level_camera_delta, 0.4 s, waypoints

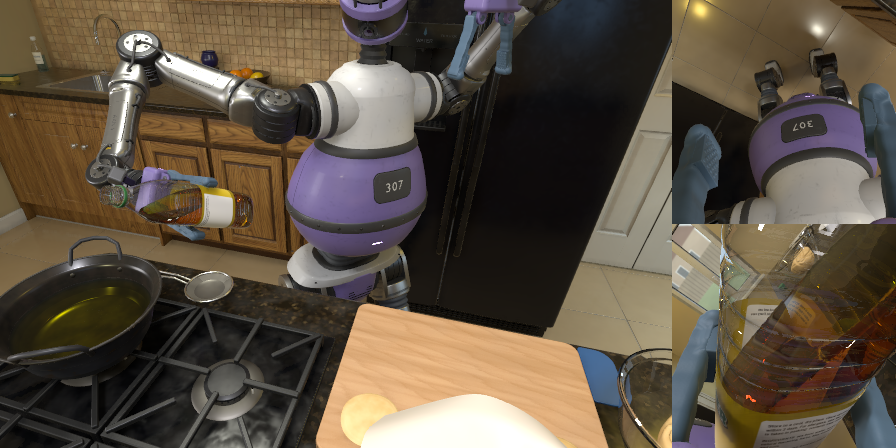R -230 336 605, 91 7 -41, -25 88 -40, 79. L 251 117 719, 0 100 0, -87 0 -49, 100. Camera 1446, 1 51 86, 100 -2 0

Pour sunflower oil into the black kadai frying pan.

R478501509528502482493 L500500501
